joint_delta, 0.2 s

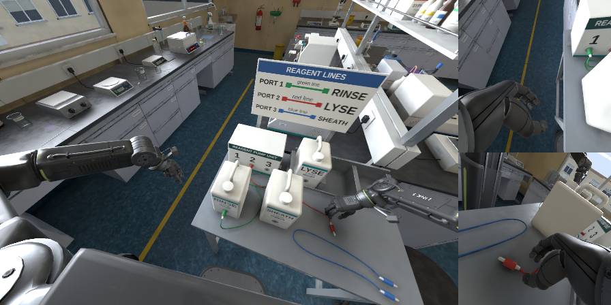R joints 75 56 -123 63 -31 64 66, 426 -363 50, -16 2 -99, -7 100 3, 28, tips 12 19 104, 20 60 105, 5 60 105, -8 34 55, -18 33 49. L joints 76 78 -99 121 68 -56 85, 408 273 162, -27 -47 -84, -78 -40 48, 28, tips 13 -19 104, 20 -60 105, 5 -60 105, -9 -34 55, -18 -34 49. Torso joints 870. Base. Camera 131 16 688, 65 13 -75, 20 -98 0

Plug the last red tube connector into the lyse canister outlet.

R501487496493483512486499t500501500i500499500r500500500l500500500 L500500500500500500500501t500501500i500500500m500499500r500500499l500500499
